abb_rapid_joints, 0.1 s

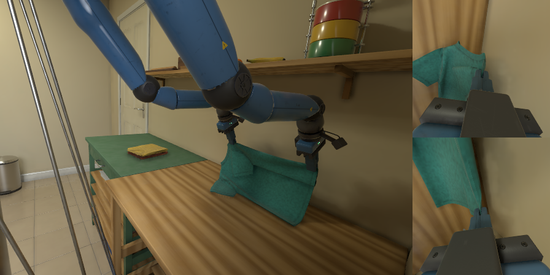R joints 1 35 56 2 -63 -95, 739 -220 194, 47 2 -88, 88 5 47, 3. L joints -6 31 63 -5 -66 100, 719 161 195, 47 2 -88, 88 4 47, 4. Torso joints 837. Base. Camera 66 -513 397, 58 79 -21, 82 -57 8
T_ROB_R: MoveAbsJ [0.9,34.6,56.3,1.8,-63.0,-94.5], vmax, fine, tool0;
T_ROB_R: g_MoveTo 3.5;
T_ROB_L: MoveAbsJ [-6.4,30.9,62.7,-4.7,-66.2,100.1], vmax, fine, tool0;
T_ROB_L: g_MoveTo 3.9;
Set_torso [837.0];
Set_base [0.0,0.0,0.0];

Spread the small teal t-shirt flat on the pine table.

T_ROB_R: MoveAbsJ [1.0,33.6,56.8,1.9,-62.3,-94.6], vmax, fine, tool0;
T_ROB_R: g_MoveTo 1.9;
T_ROB_L: MoveAbsJ [-6.5,30.0,63.1,-4.8,-65.5,100.4], vmax, fine, tool0;
T_ROB_L: g_MoveTo 0.0;
Set_base [0.0,0.1,0.0];
